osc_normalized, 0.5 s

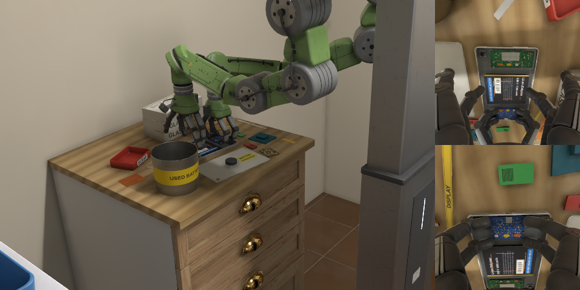R 501 49 901, 0 0 -100, -99 13 0, 46, tips 18 -32 131, 18 31 131, -18 31 131, -18 -30 131. L 516 176 951, 1 0 -100, 99 -14 1, 126, tips 19 90 138, 18 -90 139, -18 -48 149, -18 40 146. Base. Camera -632 1231 1628, 63 -65 -41, -74 -67 -6

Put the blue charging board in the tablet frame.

[0.000, 0.000, 0.000, 0.000, 0.000, 0.000, 0.20, -0.002, -0.117, 0.066, 0.000, 0.162, 0.088, 0.000, 0.157, 0.076, 0.000, -0.156, 0.069, 0.000, 0.000, 0.000, 0.000, 0.000, 0.000, -1.00, 0.000, 0.000, 0.000, 0.000, 0.000, 0.000, 0.000, 0.000, 0.000, 0.000, 0.000, 0.000, 0.000, 0.000, 0.000]
